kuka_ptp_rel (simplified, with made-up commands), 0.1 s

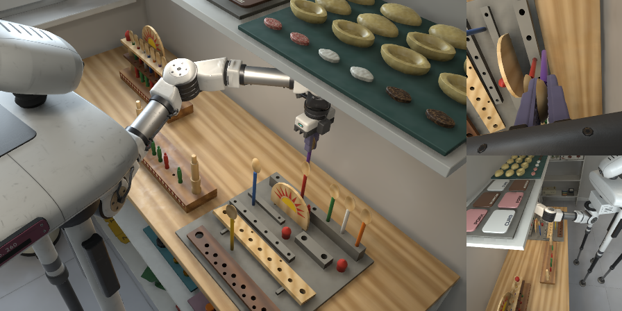R joints -16 108 93 76 72 91 41, 787 -238 243, 0 0 -100, 98 -20 0, 9. Torso joints 676. Base. Camera -81 -675 1101, 55 47 -69, 65 -76 0

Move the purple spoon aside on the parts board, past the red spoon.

PTP_REL {A1 -1.99, A2 -0.07, A3 -0.10, A4 2.83, A5 0.24, A6 -0.74, A7 -0.51}
GRIP(0.1)
